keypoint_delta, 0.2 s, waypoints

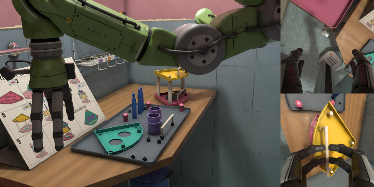R 191 241 1292, -38 91 18, -81 -42 41, 6, tips 18 -11 130, 18 10 131, -18 10 130, -18 -11 130. L -182 212 517, 0 100 0, -10 0 99, 126, tips 18 74 147, 18 -74 147, -18 -74 147, -18 74 147. Base. Camera 409, -1 27 96, 100 4 0

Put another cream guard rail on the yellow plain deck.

R499499500498498502505502499t500501500i500498499m500498499r500502499 L500500500500501500499501499 B501500500
